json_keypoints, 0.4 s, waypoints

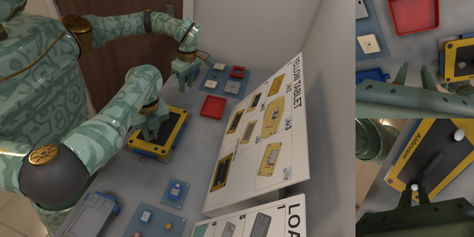R 421 72 42, -1 0 -100, 68 73 -1, 17. L 459 333 62, 0 -1 -100, -44 -90 1, 34. Camera 646 -330 565, -23 68 -70, 95 31 -1
{"right": {"points": [422.7, 72.2, 162.5, 408.9, 59.1, 42.6, 434.0, 85.8, 42.4]}, "left": {"points": [459.1, 334.3, 182.1, 447.1, 309.0, 62.4, 470.4, 357.1, 61.8]}}

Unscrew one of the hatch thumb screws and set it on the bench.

{"right": {"points": [421.6, 72.7, 162.0, 424.2, 58.2, 42.0, 417.5, 86.0, 42.0]}, "left": {"points": [458.9, 334.1, 182.4, 446.9, 308.8, 62.7, 470.2, 357.0, 62.1]}}
